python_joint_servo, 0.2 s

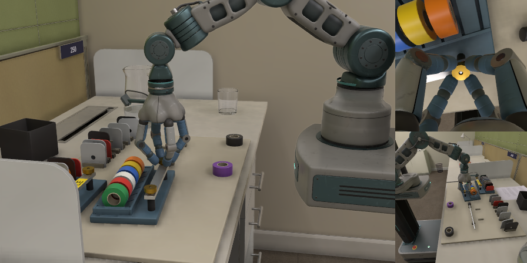R joints 96 -114 48 77 0 55 162, 492 -15 85, -1 0 -100, -80 -60 1, 22, tips 0 -21 156, 21 0 156, 0 20 157, -21 0 157. Torso joints 570. Base. Camera 138 1038 480, 24 -93 -29, -97 -24 -1
arm.servo_j([1.668, -1.992, 0.832, 1.349, 0.000, 0.966, 2.825])
arm.gripper.move(0.022)
arm.move_thumb(0.000, -0.021, 0.156)
arm.move_index(0.021, 0.000, 0.156)
arm.move_middle(0.000, 0.020, 0.157)
arm.move_ring(-0.021, 0.000, 0.157)
torso.move(0.570)
base.move(0.000, 0.000, 0.000)

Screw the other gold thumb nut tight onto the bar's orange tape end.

arm.servo_j([1.668, -1.992, 0.828, 1.350, 0.000, 0.968, 2.824])
arm.gripper.move(0.009)
arm.move_thumb(0.000, -0.020, 0.156)
arm.move_index(0.020, 0.000, 0.156)
arm.move_middle(0.000, 0.021, 0.157)
arm.move_ring(-0.021, 0.000, 0.158)
